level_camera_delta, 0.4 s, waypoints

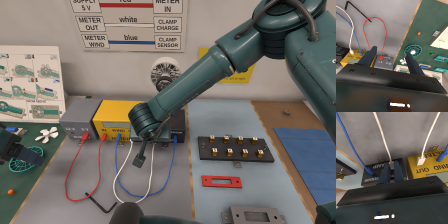R -46 444 348, 2 90 43, -100 0 4, 12. L -339 329 203, 2 97 26, -100 1 4, 79. Base. Camera 494, 0 67 74, 100 0 0

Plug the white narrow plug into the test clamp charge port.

R501500514500499500488 L500500501501500500501 B501499500
